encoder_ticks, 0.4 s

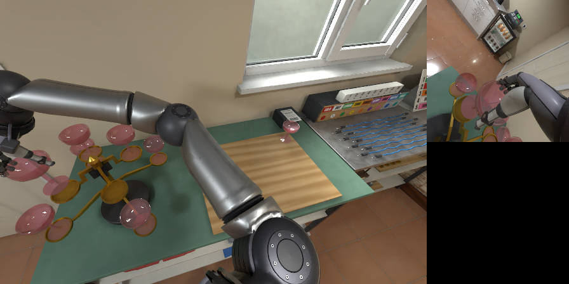R joints 104 19 96 64 -78 -70 -8, 593 44 366, 0 -3 -100, 58 82 -2, 78, tips 13 -9 104, 18 85 106, 3 79 106, -11 77 103. Torso joints 802. Base. Head -50 46. Camera 104 -63 696, 45 -53 -72, -76 -65 0
3233,2265,3142,2780,1159,1253,1954,78,13,-9,104,18,85,106,3,79,106,-11,77,103,802,0,0,2048,1481,2571

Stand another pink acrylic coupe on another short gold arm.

3223,2283,3130,2815,1149,1272,1967,63,12,5,107,17,80,107,3,75,105,-10,76,103,802,0,0,2048,1483,2571
